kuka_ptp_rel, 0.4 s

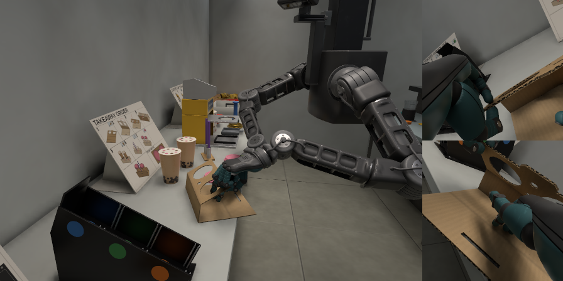R joints 69 -9 -108 79 -166 52 -89, 447 284 757, 19 24 -95, 79 53 30, 0, tips 55 102 78, 21 102 125, 0 102 121, -13 104 121. L joints -26 46 13 131 8 -54 46, 477 413 850, 39 11 -91, -88 -24 -40, 0, tips 18 -36 105, 19 -56 104, 6 -45 66, -10 -41 59. Torso joints 271. Camera 515 1173 1246, 0 -96 -30, -100 0 0

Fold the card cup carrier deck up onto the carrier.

R: PTP_REL {A1 0.01, A2 0.07, A3 -0.01, A4 0.21, A5 -0.01, A6 0.13, A7 0.05}
R: SET_index({index_x 1.2, index_y 2.3, index_z -0.4})
R: SET_ring({ring_x 0.5, ring_y -2.6, ring_z 0.9})
L: PTP_REL {A1 -0.17, A2 -0.15, A3 -1.20, A4 -1.03, A5 -2.11, A6 1.55, A7 1.19}
L: SET_thumb({thumb_x 0.0, thumb_y -0.9, thumb_z -0.9})
L: SET_middle({middle_x 0.1, middle_y 0.0, middle_z -1.8})
L: SET_ring({ring_x 0.0, ring_y -0.2, ring_z -1.8})
